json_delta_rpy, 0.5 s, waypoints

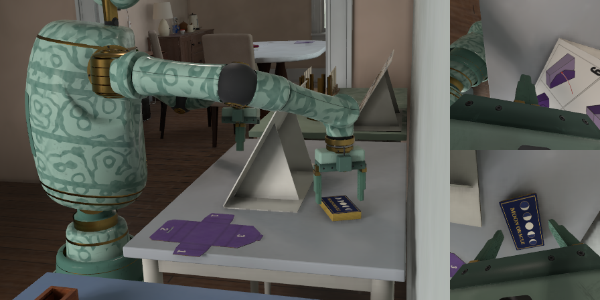R 595 -356 38, 0 0 -100, 100 -9 0, 94. L 453 86 70, -12 -22 -97, 89 -46 0, 0. Base. Camera 62 -1638 530, 19 95 -26, 98 -21 -5

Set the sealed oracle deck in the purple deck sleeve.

{"right": {"position": {"x": 0.2, "y": 0.0, "z": -22.3}, "rotation": {"roll": 0.0, "pitch": -0.1, "yaw": 0.1}, "grip": 0.78}, "left": {"position": {"x": 0.5, "y": -0.1, "z": 0.5}}, "base": {"forward": 0.0, "left": 0.2, "turn_left": 0.0}}
